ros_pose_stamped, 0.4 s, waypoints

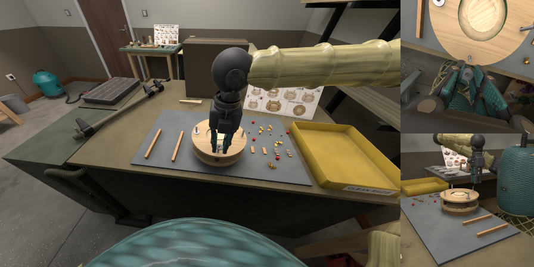R 435 -14 187, 1 1 -100, 0 -100 -1, 21. Camera 132 11 517, 72 10 -69, 13 -99 0
pose: {position: {x: 0.4349, y: -0.0144, z: 0.1870}, orientation: {x: -1.000, y: 0.001, z: -0.004, w: 0.004}}
gripper: {position: 0.0210}

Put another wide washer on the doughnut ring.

pose: {position: {x: 0.4338, y: -0.0127, z: 0.1848}, orientation: {x: -1.000, y: 0.007, z: -0.003, w: 0.005}}
gripper: {position: 0.0173}
